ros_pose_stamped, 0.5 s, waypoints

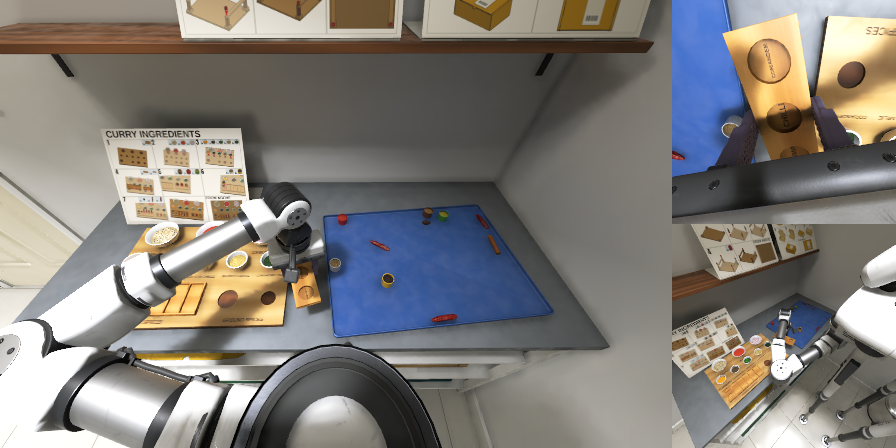R 551 83 98, 0 0 -100, -29 96 0, 55. Base. Head 0 48. Camera 249 0 610, 67 0 -74, 0 -100 0
pose: {position: {x: 0.5511, y: 0.0831, z: 0.0982}, orientation: {x: 0.148, y: -0.989, z: 0.001, w: 0.002}}
gripper: {position: 0.0555}
base: {forward: 0.0000, left: 0.0000, turn_left: 0.000}
head: {pan: 0.000, tilt: 0.837}

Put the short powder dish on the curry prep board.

pose: {position: {x: 0.5364, y: 0.1542, z: 0.0938}, orientation: {x: 0.447, y: -0.894, z: 0.001, w: 0.005}}
gripper: {position: 0.0477}
base: {forward: 0.0001, left: 0.0001, turn_left: 0.000}
head: {pan: -0.002, tilt: 0.837}
